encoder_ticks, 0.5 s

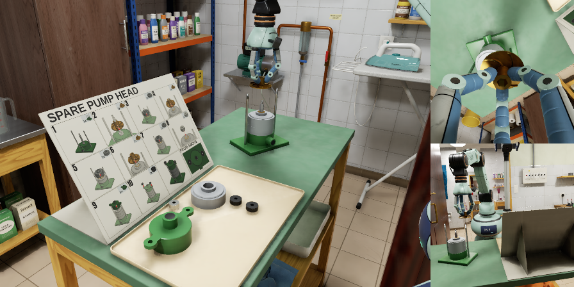R joints 15 30 70 3 72 -34, 553 -147 1046, 0 1 -100, 95 31 0, 16, tips 0 -16 147, 15 8 147, -13 8 146. Torso joints 258. Base. Camera 147 805 1296, 46 -78 -42, -86 -51 1
2221,2391,2844,2079,2866,1664,16,0,-16,147,15,8,147,-13,8,146,258,0,0,2048

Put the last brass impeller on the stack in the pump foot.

2269,2470,2793,2083,2835,1634,1,0,-7,143,2,2,141,-4,0,141,259,0,0,2048
